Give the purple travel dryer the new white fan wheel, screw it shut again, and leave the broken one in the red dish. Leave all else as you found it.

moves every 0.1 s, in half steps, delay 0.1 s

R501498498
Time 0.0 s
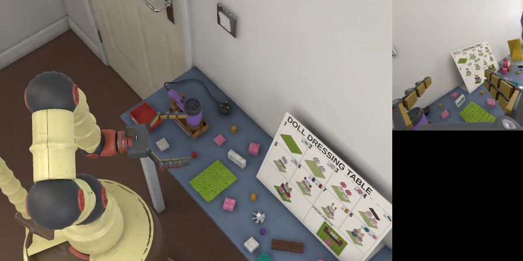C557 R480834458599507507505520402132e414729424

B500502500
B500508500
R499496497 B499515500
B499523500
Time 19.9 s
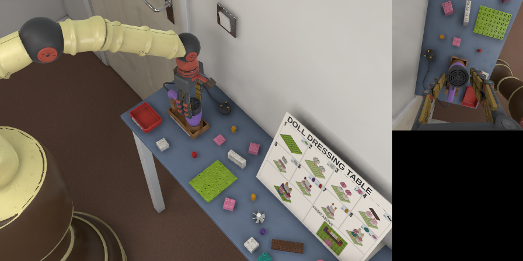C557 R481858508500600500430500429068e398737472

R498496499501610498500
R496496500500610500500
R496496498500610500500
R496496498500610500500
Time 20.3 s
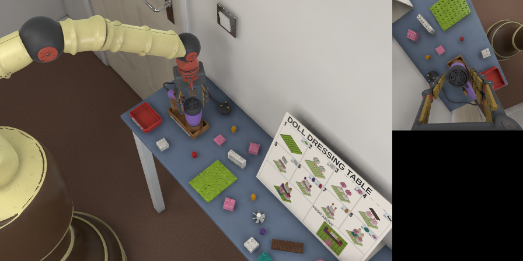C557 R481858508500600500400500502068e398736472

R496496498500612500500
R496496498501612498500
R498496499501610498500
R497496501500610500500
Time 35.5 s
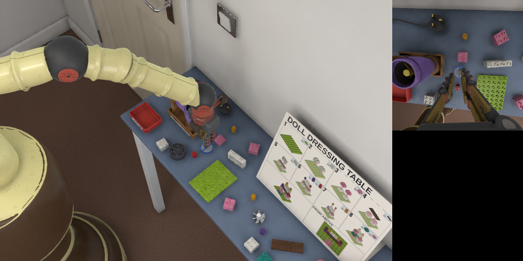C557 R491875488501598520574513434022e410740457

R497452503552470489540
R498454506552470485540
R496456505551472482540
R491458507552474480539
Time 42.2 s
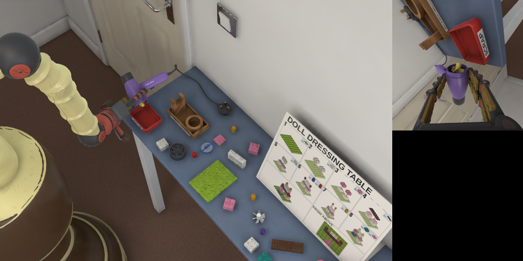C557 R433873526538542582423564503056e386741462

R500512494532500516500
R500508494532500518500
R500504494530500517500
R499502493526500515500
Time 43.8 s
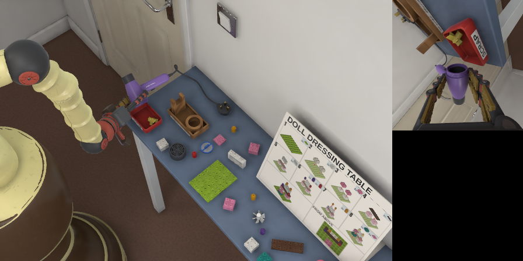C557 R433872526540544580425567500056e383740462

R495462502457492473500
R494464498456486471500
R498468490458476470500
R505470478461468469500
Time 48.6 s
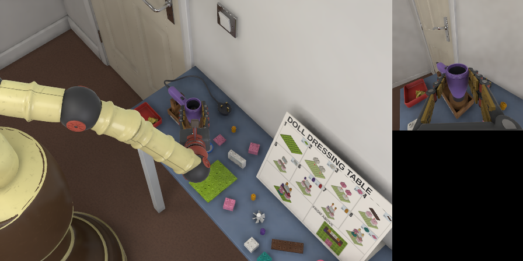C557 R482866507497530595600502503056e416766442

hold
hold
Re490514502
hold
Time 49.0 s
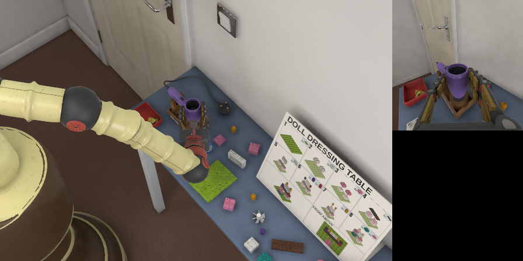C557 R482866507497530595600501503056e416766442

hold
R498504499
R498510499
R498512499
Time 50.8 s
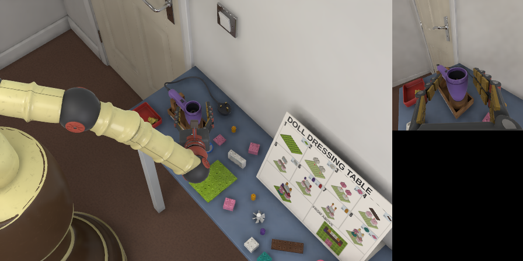C557 R482864507497530595600501503085e414765442

R537434431479496493500
R554470406471494492500
R562494392465494490460
R563500390462494488500
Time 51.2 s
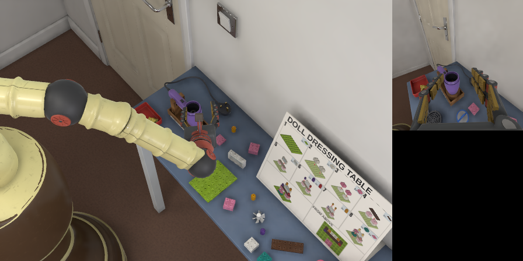C557 R491852491497546588600496506068e413753436

R561500389457492489500
R561498389453492487500
R561498389452490486500
R561498389451490488500
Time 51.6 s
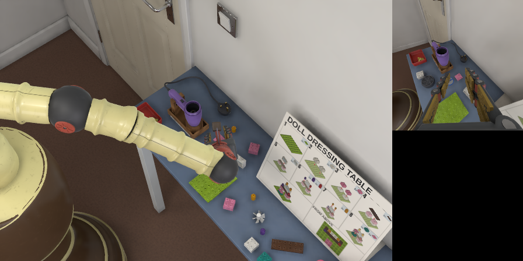C557 R505852468497571570599490514040e417752432

R562498387451488488500
R562500387450488490500
R562500387452488491500
R561504391454488492500
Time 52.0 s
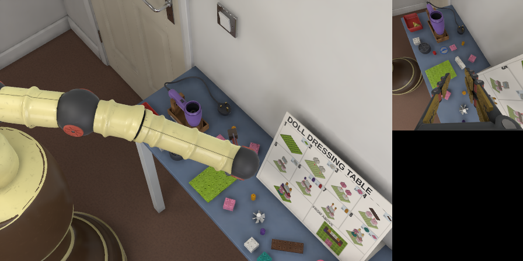C557 R518853445498591542596490526040e423755430

R552528400457488495500
R542558420458488496500
R524590452465490496500
R508600482469492496500
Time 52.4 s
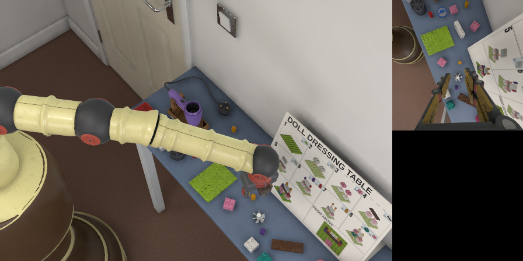C557 R530861426498599514593496537040e431766430

R497586497477494497500
R496556500486496496500
R496526498493498497500
hold
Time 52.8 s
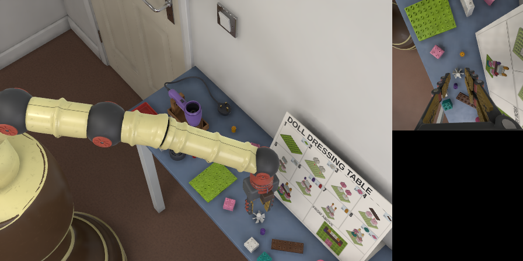C557 R530878424500600501592500540040e432771434

Re502538501
hold
hold
R502496494
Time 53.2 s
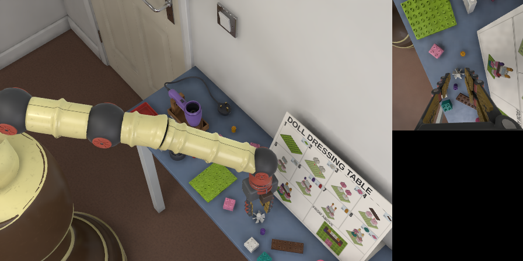C557 R530878424500600500591500541040e431773434

R505498487
R503498488
Re508528497
hold
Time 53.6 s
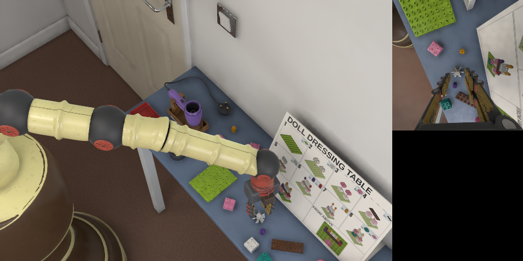C557 R531879423500600500591500541040e432775433

hold
hold
hold
R498510499500500500482
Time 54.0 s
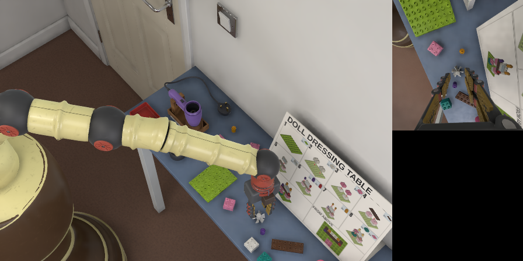C557 R531878423500600500591500541040e432775433

R498524499
R496530498
R496522498
R496508498
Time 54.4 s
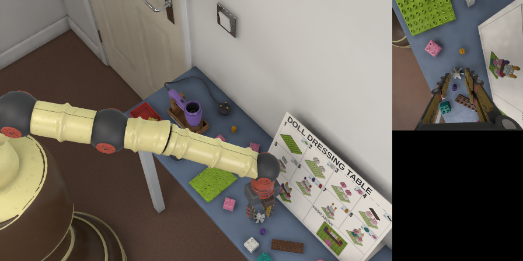C557 R532884423499600500591501541037e433779433

hold
hold
R496496500500500500485
hold
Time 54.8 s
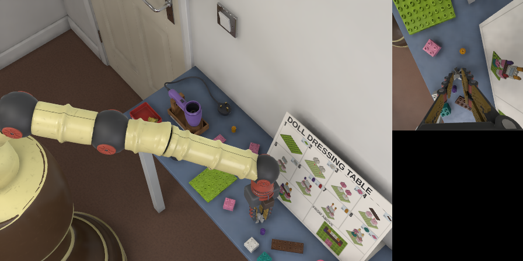C557 R531885423500600500591500541021e433779433

R498496499
hold
hold
hold
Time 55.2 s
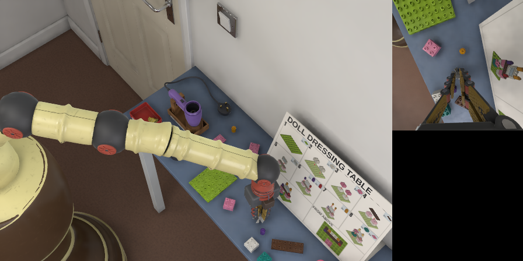C557 R532885423499600500591501541010e433779433

hold
hold
R496472500e503504499
R496446500e500488500
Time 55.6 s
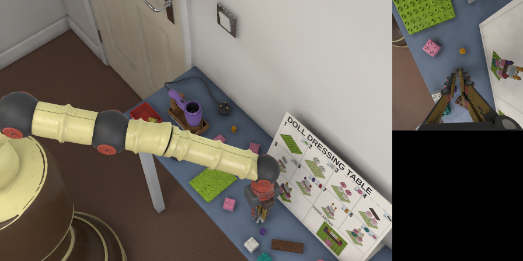C557 R531884423499600500591501541010e433778433

R498412499e494470500
R496392500
R493382506
R487384516
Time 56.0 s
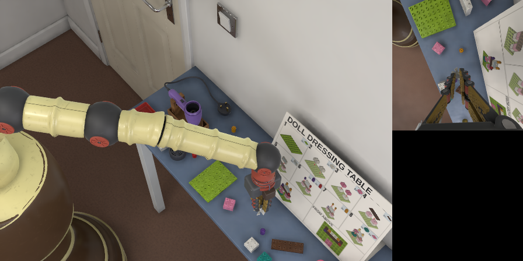C557 R531863423500600500591500541010e430766433

R471408544
R453438576502500501500
R442468597
R438484602e461462547
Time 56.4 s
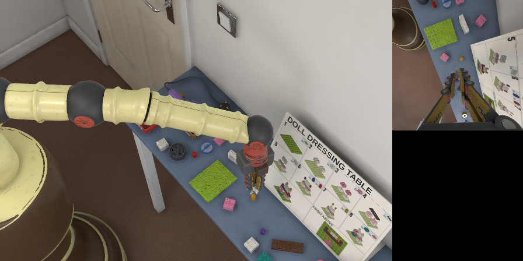C557 R523850437501600500591499541010e421751440

R436496601502500501500
R436498601
R438494602
R438496602502500501500
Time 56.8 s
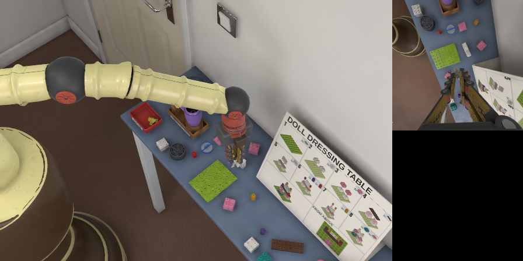C557 R511849456501600500591499541010e413745448

R438498602
R438496602
R438496602
R438496602
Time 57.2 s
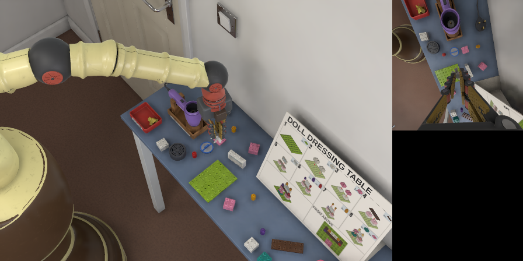C557 R497850480501600500591499541010e403737459

R440494598499500502500
R443496589
R456496568
R470496546
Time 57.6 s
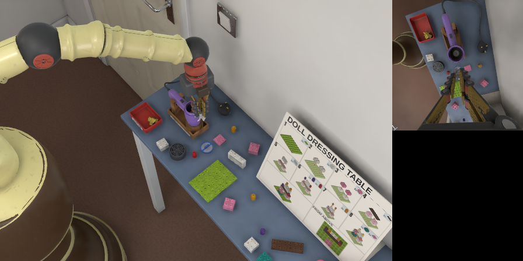C557 R485850499500600499591500541010e397734467

R484496522
R493498506
hold
hold
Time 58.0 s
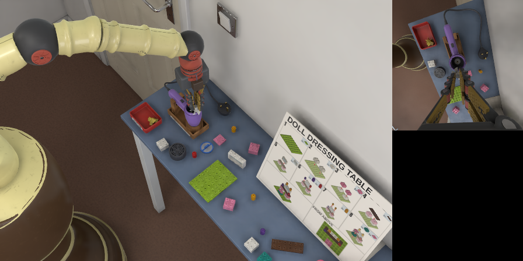C557 R484850502500600500591500541010e396734468

R493496506506500496500
R486498512514500493500
R480500516520500489500
R480502518522500488500
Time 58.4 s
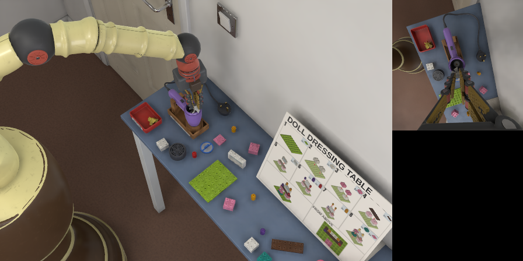C557 R482850504504600508591493540010e392732466

R485506515519500491500
R489510511514500493500
R495514507
R497512503
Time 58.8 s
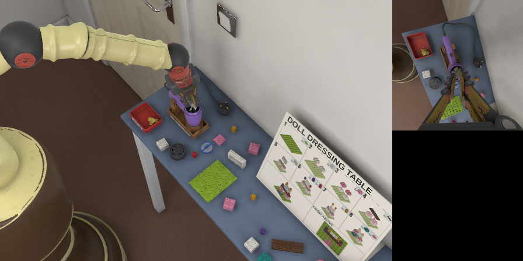C557 R480853507510598518591483539010e388731464

R497510501
R497510501
R496504498
hold
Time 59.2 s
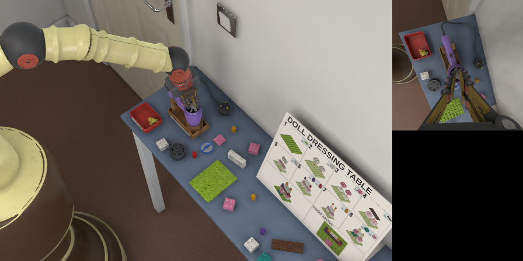C557 R480856507510598518591484539010e389732464

R495496496
R494498493
R497500497494500504500
R499502502486500507500
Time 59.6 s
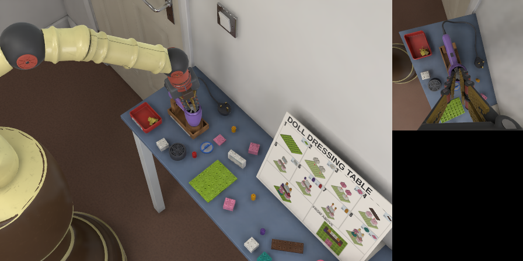C557 R480856506509598517591485539010e390732464

R502506510478500510500
R502506510478500512500
R503502508481500509500
R501502503489500506500
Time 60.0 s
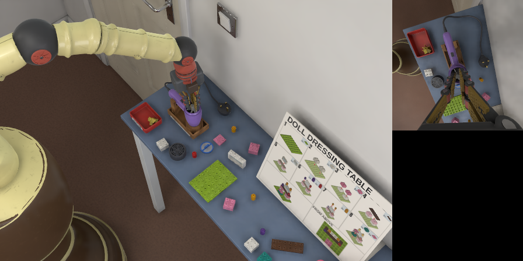C557 R481858508501600502591498541010e396736471

hold
hold
hold
hold
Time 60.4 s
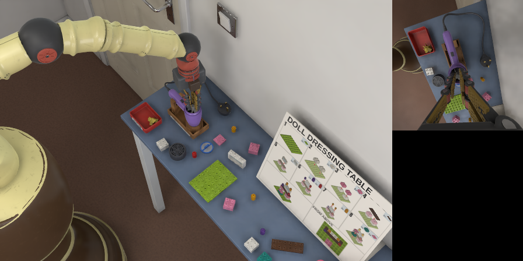C557 R481858508500600500591500541010e397737471

R497498501
hold
hold
R497496501
hold
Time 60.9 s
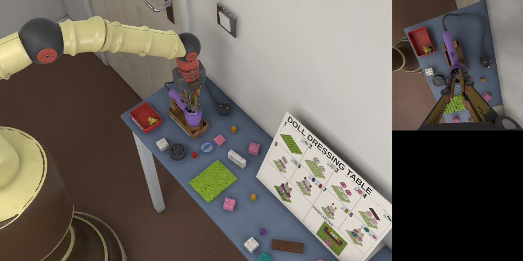C557 R481858509500600500591500541010e397737472

hold
hold
R496498498500500500510
hold
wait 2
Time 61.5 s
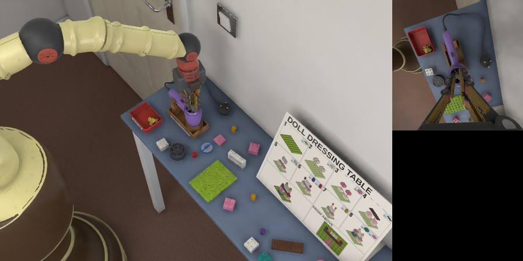C557 R481858508500600500591500541010e397737472

hold
hold
hold
hold
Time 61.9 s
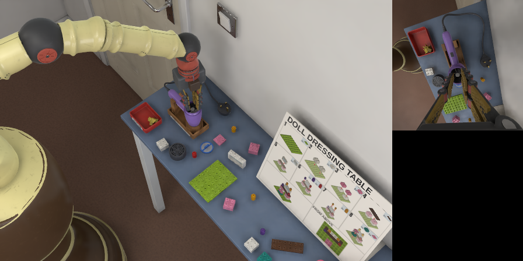C557 R481858508500600500591500541020e397737472

Re495520502
Re495520502
hold
hold
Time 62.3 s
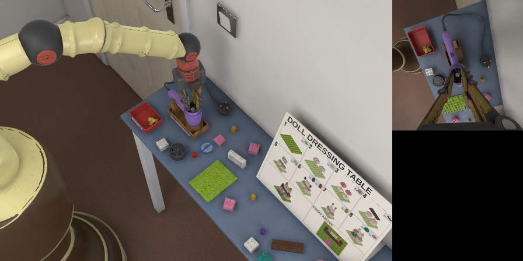C557 R481858508500600500591500541020e396739471

R502480490500506500500
R508468475500516500520
R522470446501540498500
R532490422500562500500
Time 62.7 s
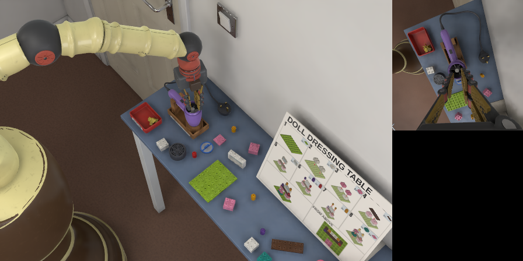C557 R483854503500600500596500527020e396737469

R536512418500576500500
R532530429500580500500
R520554452498582499500
R511570474499582497500
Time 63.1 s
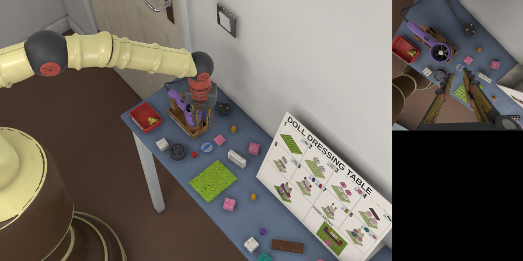C557 R490859489499600501597501477032e401739464

R501584492499578497500
R499584497499570497500
R496570500499550497500
R496548500501530498500
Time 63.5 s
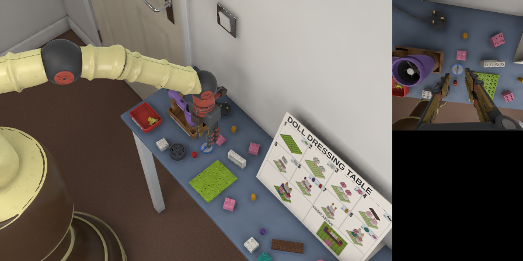C557 R491878487499600500569500428040e408750464

R496520500501514498500
R496504498
hold
hold
